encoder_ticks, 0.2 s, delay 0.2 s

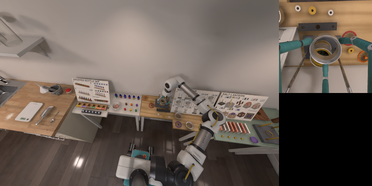R joints 101 39 -97 81 -82 90 161, 593 -161 1012, 0 1 -100, 50 87 1, 71, tips 0 -41 199, 36 21 200, -37 21 199. Torso joints 364. Base. Camera 75 3 1878, 56 9 -82, 16 -99 -1
3201,2491,940,2966,1111,3068,3879,71,0,-41,199,36,21,200,-37,21,199,364,0,0,2048

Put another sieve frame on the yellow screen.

3176,2442,937,2823,1100,3059,3786,56,0,-30,197,20,11,197,-21,11,196,364,0,0,2048
